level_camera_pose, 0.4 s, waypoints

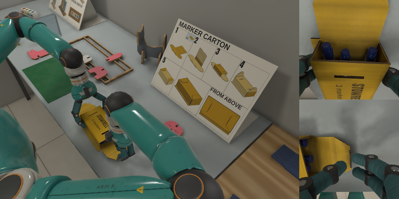R -98 661 430, -8 99 10, 58 13 -81, 7, tips 0 -12 145, 12 12 147, -12 12 147. L -215 685 591, 22 92 -31, 82 0 58, 80, tips 0 49 145, 12 -49 146, -12 -48 146. Base. Camera 712, -1 71 71, 100 1 0
R475665357492599510558513419007t500500500i500500500m500500500 L446671398522592469582500558080t500500500i500500500m500500500 B500500500

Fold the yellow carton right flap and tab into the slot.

R475665357491599509553512416011t500495500i500504500m500504500 L446672398522592468582501558065t500483499i500512501m500514499
